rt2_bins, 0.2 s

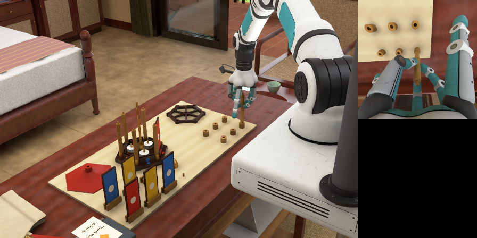R 506 -447 111, 0 0 -100, -85 -53 0, 7, tips 0 -12 146, 100 -32 140, 7 9 146, -7 9 146, -97 -31 142. Base. Camera -240 844 875, 56 -68 -49, -78 -62 -4

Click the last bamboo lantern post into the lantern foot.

0 129 130 142 128 128 128 247 128 128 128 128 128 128 128 128 128 128 128 128 129 128 129 128 128 128
